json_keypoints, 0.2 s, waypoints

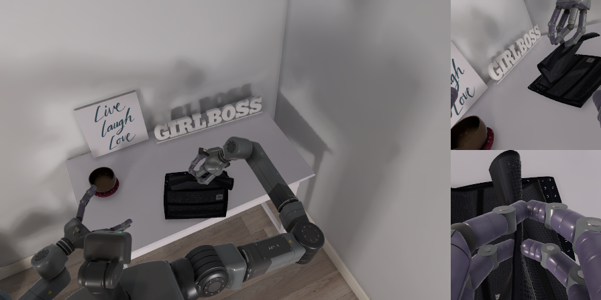R 600 -410 138, 41 52 -75, 85 -52 10, 0, tips 22 -4 176, 22 8 177, -22 3 173, -22 -18 173. L 513 -43 248, 47 -88 -7, -82 -41 -39, 151, tips 22 88 176, 22 -88 176, -22 -88 176, -22 88 176. Camera -354 -99 1468, 58 -27 -77, -44 -90 -1
{"right": {"points": [550.7, -473.1, 227.6, 591.6, -405.1, 137.1, 608.6, -415.4, 139.2], "thumb": [22.1, -4.2, 176.4], "index": [22.1, 7.9, 177.1], "middle": [-22.1, 2.6, 172.6], "ring": [-22.1, -17.6, 173.1]}, "left": {"points": [456.6, 62.2, 256.2, 442.6, -78.5, 214.5, 583.8, -8.0, 281.2], "thumb": [22.1, 87.6, 175.9], "index": [22.1, -87.7, 175.8], "middle": [-22.1, -87.7, 175.8], "ring": [-22.1, 87.7, 175.8]}}

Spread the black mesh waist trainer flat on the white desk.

{"right": {"points": [550.5, -483.1, 265.5, 596.3, -420.2, 173.6, 612.6, -431.6, 176.1], "thumb": [22.1, 26.6, 156.9], "index": [22.1, -35.9, 147.3], "middle": [-22.1, -29.9, 150.5], "ring": [-22.1, 16.1, 155.0]}, "left": {"points": [456.4, 62.2, 256.4, 442.5, -78.5, 214.6, 583.6, -8.0, 281.4]}}
